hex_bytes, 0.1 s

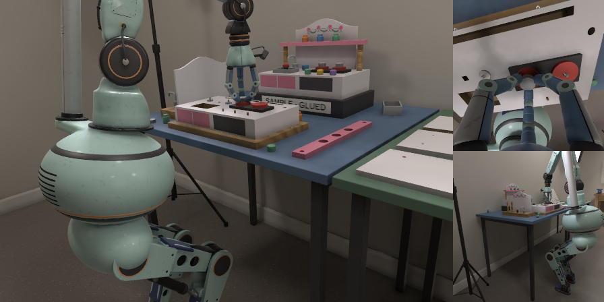R 35 191 1054, 0 100 0, 4 0 -100, 20, tips 0 -20 147, 15 10 146, -14 9 146. Base. Camera 1060, -2 32 95, 100 7 0

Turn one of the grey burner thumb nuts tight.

7FA8007FC8027FE836F75800800800800800800800800800800800800
